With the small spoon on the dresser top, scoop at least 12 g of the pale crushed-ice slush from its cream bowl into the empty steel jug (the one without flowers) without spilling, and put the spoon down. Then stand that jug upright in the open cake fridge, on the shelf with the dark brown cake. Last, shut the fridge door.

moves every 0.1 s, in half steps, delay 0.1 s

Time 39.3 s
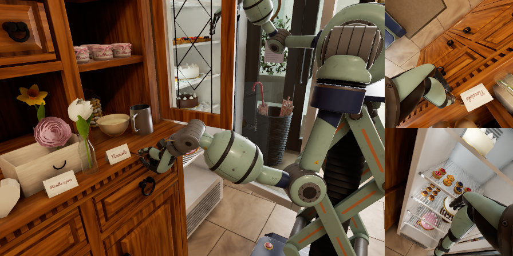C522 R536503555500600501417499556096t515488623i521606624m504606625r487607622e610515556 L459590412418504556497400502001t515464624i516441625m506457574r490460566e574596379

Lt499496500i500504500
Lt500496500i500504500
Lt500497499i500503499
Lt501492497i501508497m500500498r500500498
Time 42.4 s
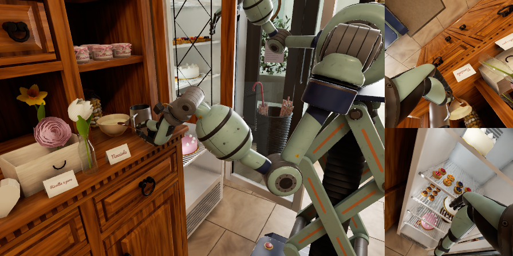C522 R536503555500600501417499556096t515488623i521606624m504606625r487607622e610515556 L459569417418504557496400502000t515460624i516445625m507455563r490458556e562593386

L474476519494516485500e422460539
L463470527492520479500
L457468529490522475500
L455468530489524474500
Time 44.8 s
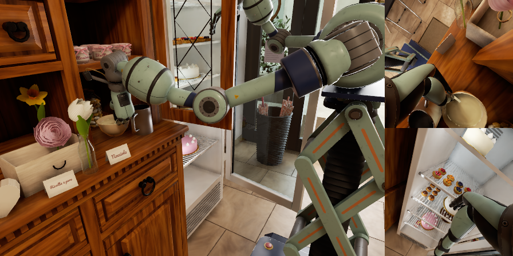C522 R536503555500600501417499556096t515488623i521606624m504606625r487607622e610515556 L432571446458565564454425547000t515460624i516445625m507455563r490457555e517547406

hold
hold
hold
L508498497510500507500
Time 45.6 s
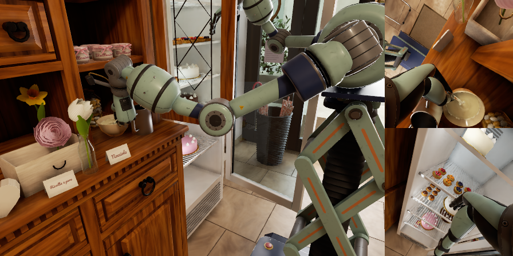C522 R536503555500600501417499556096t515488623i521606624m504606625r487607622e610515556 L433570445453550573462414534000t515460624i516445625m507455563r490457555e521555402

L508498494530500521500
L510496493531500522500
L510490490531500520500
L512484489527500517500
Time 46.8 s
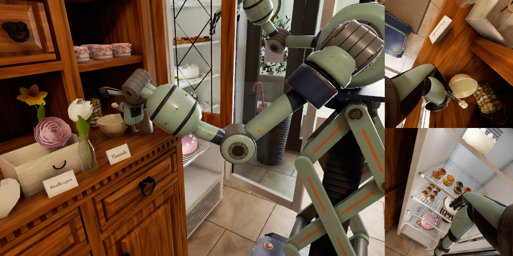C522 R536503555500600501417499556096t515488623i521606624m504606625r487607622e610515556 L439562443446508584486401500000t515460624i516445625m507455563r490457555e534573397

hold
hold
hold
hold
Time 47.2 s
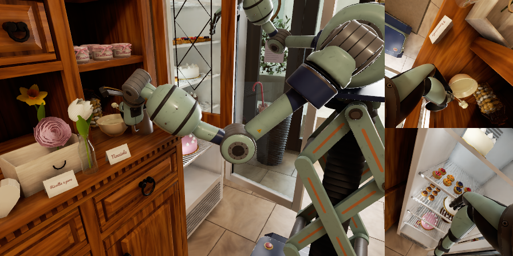C522 R536503555500600501417499556096t515488623i521606624m504606625r487607622e610515556 L439561443446508584486401500000t515460624i516445625m507455563r490457555e534573397

hold
hold
hold
hold
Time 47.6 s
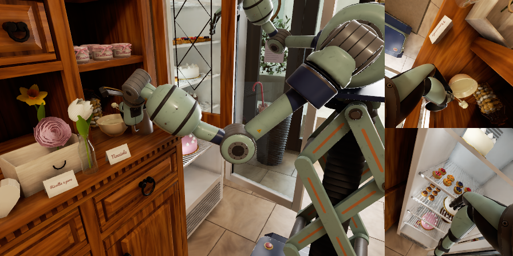C522 R536503555500600501417499556096t515488623i521606624m504606625r487607622e610515556 L438562443446508584486401500000t515460624i516445625m507455563r490457555e534573397

L509496499
L517496500
L530496503
L540496504500504500500
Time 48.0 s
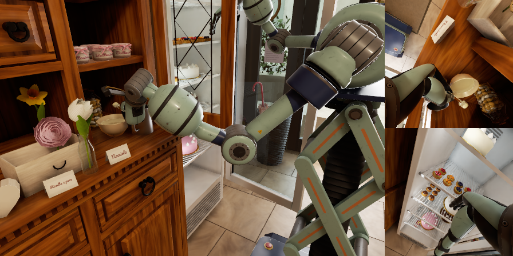C522 R536503555500600501417499556096t515488623i521606624m504606625r487607622e610515556 L441561443446508584486401500000t515460624i516445625m507455563r490457555e534574397

L546496502500512500500t503488496i503514494
L548496502502518499500
L550498504500516500500
L545496505500512500500
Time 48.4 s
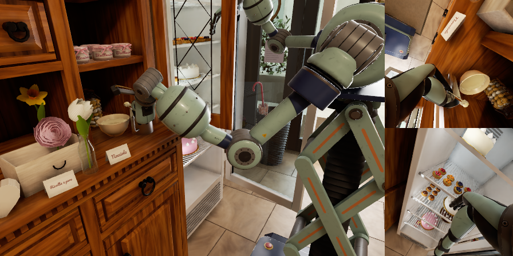C522 R536503555500600501417499556096t515488623i521606624m504606625r487607622e610515556 L451561445453508588485401501000t516461624i518446625m507455563r490457555e538578396

L535496504499508498500
L524496503
L513498501
hold
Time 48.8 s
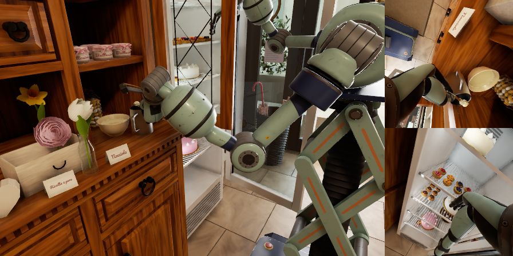C522 R536503555500600501417499556096t515488623i521606624m504606625r487607622e610515556 L457561446457509590485401503000t516461624i518446625m507455563r490457555e540580396

L503498498500500500500
hold
L503496498497500500500
L502492499488502501500
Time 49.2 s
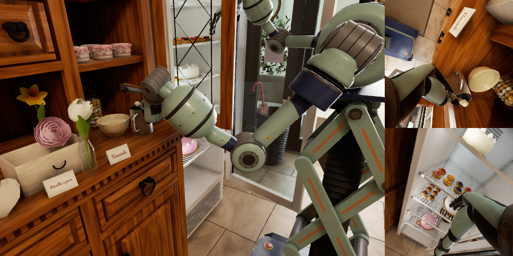C522 R536503555500600501417499556096t515488623i521606624m504606625r487607622e610515556 L457561446458510590485401503000t516461624i518446625m507455563r490457555e541580396

L502486499481504504500t503486495
L503478500473504504500
L501474502466504504500
L502474503465504506500
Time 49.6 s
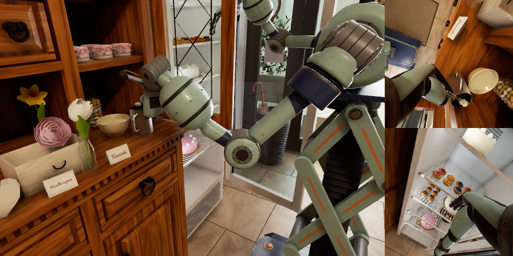C522 R536503555500600501417499556096t515488623i521606624m504606625r487607622e610515556 L457558446459524588487403520000t516461624i518446625m507455563r490457555e536576395

L503476505465506506500
L503476508465506506500e458450500
L503476508466506504500e456444487
L502480506469506508500e458444479
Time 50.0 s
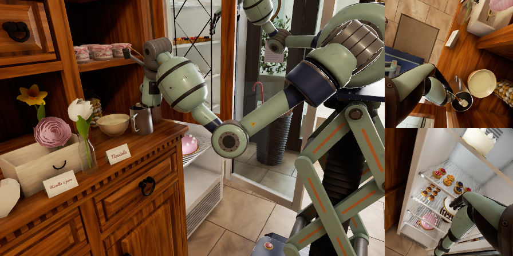C522 R536503555500600501417499556096t515488623i521606624m504606625r487607622e610515556 L457554448461545580493412546000t516461624i518446625m507455563r490457555e528568393

L502484506471510511500e465450478
L501488504474514516500e475462486
L501492502480518520500
L501494502481520521500
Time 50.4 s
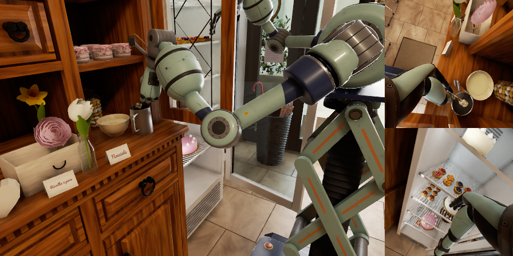C522 R536503555500600501417499556096t515488623i521606624m504606625r487607622e610515556 L457552449462558572506424564000t516461624i518446625m507455563r490457555e522559387

L501494502482520523500
L501492502482520523500
L501494502481520521500
L501492502479520522500
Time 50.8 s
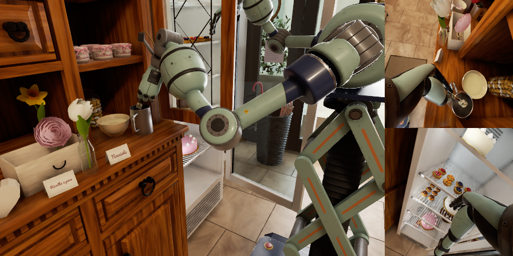C522 R536503555500600501417499556096t515488623i521606624m504606625r487607622e610515556 L457551449463562569528437572000t516461624i518446625m507455563r490457555e521557383

L502494503479520522500
L503494505481520521500
L503494505482518520500
L503496500484516519500
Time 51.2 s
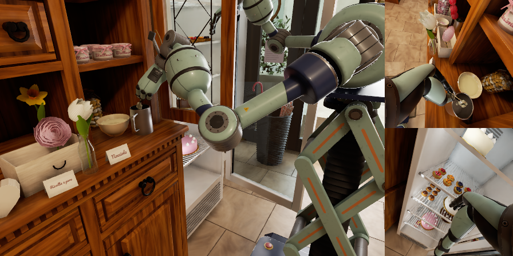C522 R536503555500600501417499556096t515488623i521606624m504606625r487607622e610515556 L456550451462567564549455575000t516461624i518446625m507455563r490457555e521555379

L504496502489512515500
L503498500494506509500
hold
L503498498
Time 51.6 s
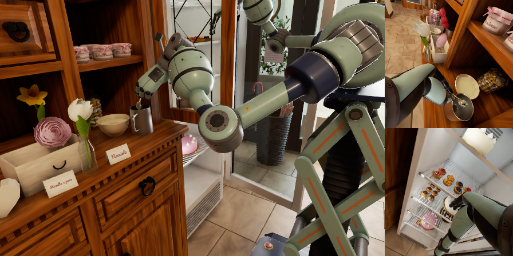C522 R536503555500600501417499556096t515488623i521606624m504606625r487607622e610515556 L456550451460568562558466574000t516461624i518446625m507455563r490457555e521554377

hold
hold
hold
hold
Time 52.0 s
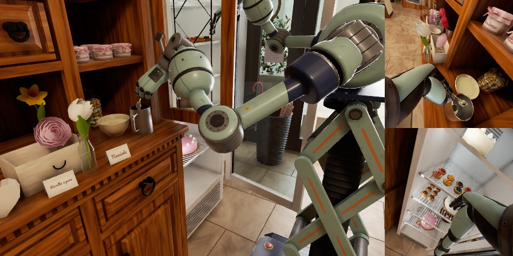C522 R536503555500600501417499556096t515488623i521606624m504606625r487607622e610515556 L456550451460568562558466574000t516461624i518446625m507455563r490457555e521554376

hold
hold
Lt504486495i501512495
hold
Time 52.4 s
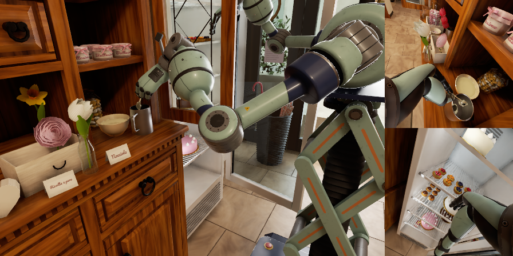C522 R536503555500600501417499556096t515488623i521606624m504606625r487607622e610515556 L456550451460568562558466574000t516461624i518446625m507455563r490457555e521554376

hold
hold
hold
L499498496507496495500e496496515
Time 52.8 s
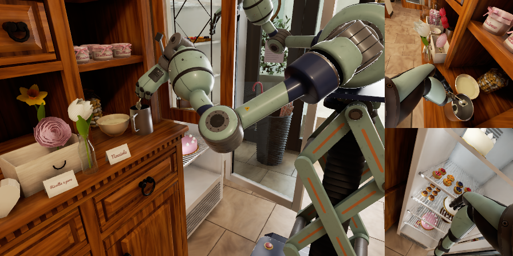C522 R536503555500600501417499556096t515488623i521606624m504606625r487607622e610515556 L456550451460568562558466574000t517461624i518446625m507455563r490457555e521554376

L497500492513490488500
L496500488520486483500
L496504488524484483500
L495502489526482481500
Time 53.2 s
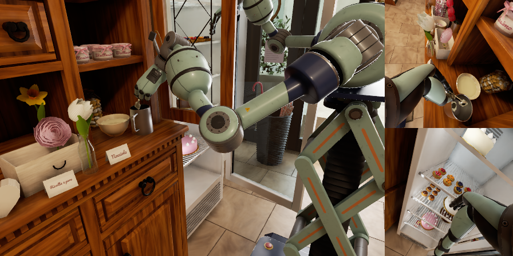C522 R536503555500600501417499556096t515488623i521606624m504606625r487607622e610515556 L455550450462564566548452574000t517461624i518446625m507455563r490457555e521555377

L496502491526482481500
L497504490526482481500
L497504490525482480500
L497502492523482481500e499504523
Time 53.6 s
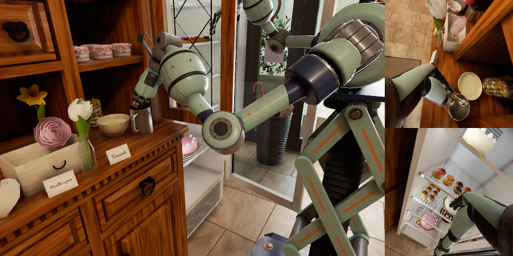C522 R536503555500600501417499556096t515488623i521606624m504606625r487607622e610515557 L454551448461556573530432568000t517461624i518446625m507455563r490457555e522558379

L495502493524482483500
L490504493522482479500
L483504493521482478500
L474502491518480477500
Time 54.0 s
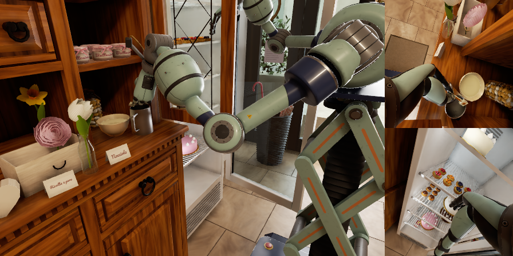C522 R536503555500600501417499556096t515488623i521606624m504606625r487607622e610515556 L451552447459549577509418557000t517461624i518446625m507455563r490457555e523560382

L471502491517480476500
L471502491517480476500
L471502491516480474500
L469508488510480473500
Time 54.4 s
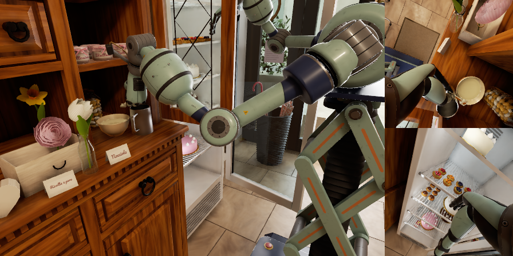C522 R536503555500600501417499556096t515488623i521606624m504606625r487607622e610515556 L444553445457547577485412545000t517461624i518446625m507455563r490457555e521557388

L470516485504478475500
L472526485497480478500
L476534490492484479500
L483542500487490482500
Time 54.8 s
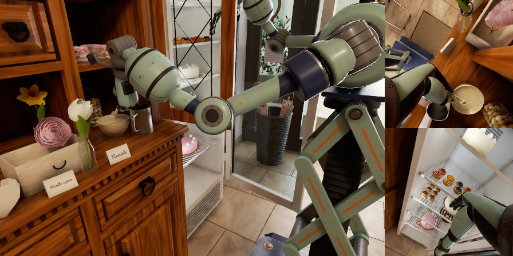C522 R536503555500600501417499556096t515488623i521606624m504606625r487607622e610515556 L437558443455554571462417540000t517461624i518446625m507455563r490457555e518551393

L493546510485498489500
L494544516488500494500
L494538516493498497500
L498524511t502485495
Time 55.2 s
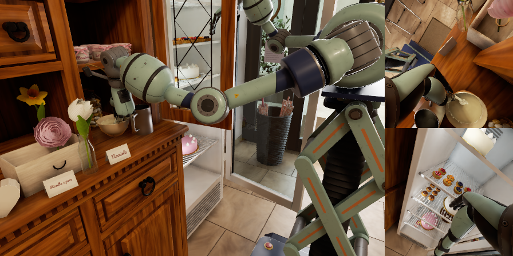C522 R536503555500600501417499556096t515488623i521606624m504606625r487607622e610515556 L433568445459564564454424546000t517461624i518446625m507455563r490457555e516546398

L502512503503500500500
L505502497513500508500
L507498493522500514500
L509498491527500517500
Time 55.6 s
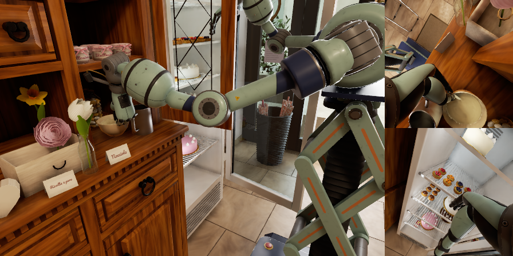C522 R536503555500600501417499556096t515488623i521606624m504606625r487607622e610515556 L433571446456559568457420542000t517460624i518445625m507455563r490457555e517548398

L509498491530500521500e520542473
L510498493531500522500
L507498493532500521500
L509494491531502520500
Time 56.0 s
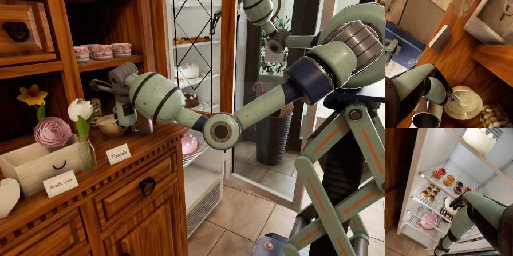C522 R536503555500600501417499556096t515488623i521606624m504606625r487607622e610516556 L433570445449536578470407523000t517460624i518445625m507455563r490457555e523560390

L510488490531500520500
L515482490527500517500
L519476492519500513500
L522470497510500507500
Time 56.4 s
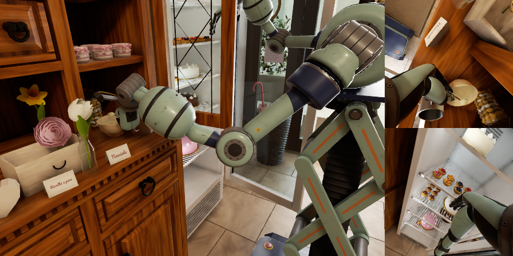C522 R536503555500600501417499556096t515488623i521606624m504606625r487607622e610515556 L435566443446512583483401503000t517460624i518445625m507455563r490457555e530570386

L523470501
L514480500
L506492498
L503498498
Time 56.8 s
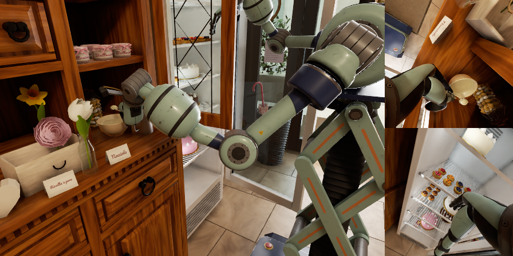C522 R536503555500600501417499556096t515488623i521606624m504606625r487607622e610515556 L438561443446509583485401501000t517460624i518445625m507455563r490457555e532572385

hold
hold
hold
hold
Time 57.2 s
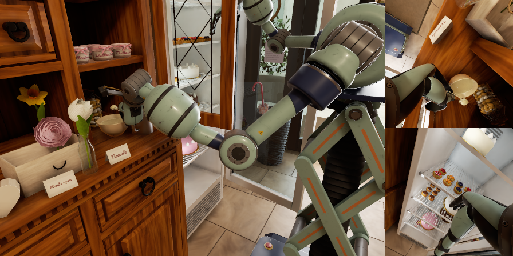C522 R536503555500600501417499556096t515488623i521606624m504606625r487607622e610515556 L438561443446509584485401501000t517460624i518445625m507455563r490457555e532572385

L503498498503500500500
hold
L510498500
L518496502
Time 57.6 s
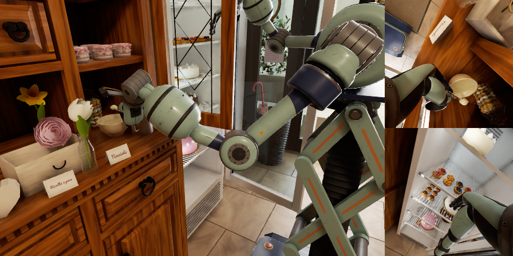C522 R536503555500600501417499556096t515488623i521606624m504606625r487607622e610515556 L439561443446508584485401499000t517460624i518445625m507455563r490457555e532572385

L528496502500502500500
L536496502501504502500
L544496503501510502500
L548496502500516500500
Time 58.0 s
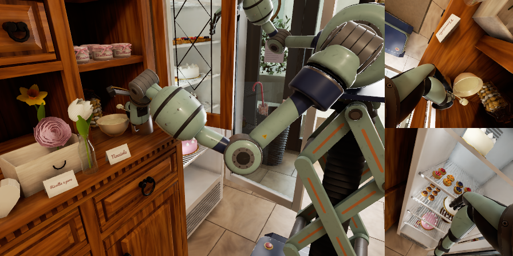C522 R536503555500600501417499556096t515488623i521606624m504606625r487607622e610515556 L445561444448507585486401500000t517460624i518445625m507455563r490457555e535575384

L551498503500516500500
L547496503500514500500
L538498505499508498500
L527496503499504498500
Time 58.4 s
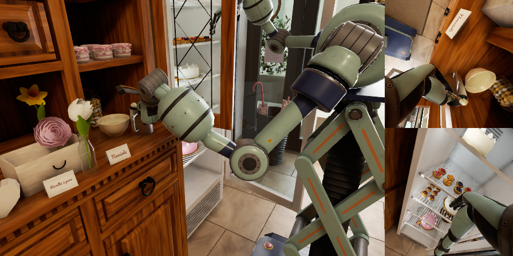C522 R536503555500600501417499556096t515488623i521606624m504606625r487607622e610515556 L455561445457508590486401502000t517460624i518445625m507455563r490457555e538578382

L516498501
Lt501486495
hold
hold
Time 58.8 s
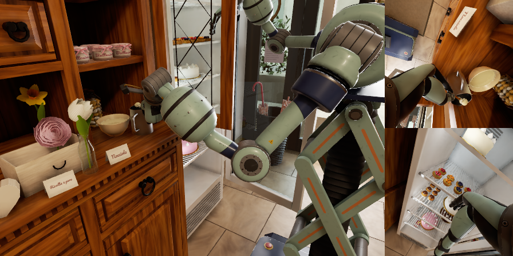C522 R536503555500600501417499556096t515488623i521606624m504606625r487607622e610515556 L458561446458509590485401503000t517460624i518445625m507455563r490457555e539579382

hold
hold
L502490499490500503500
L502484499478502503500
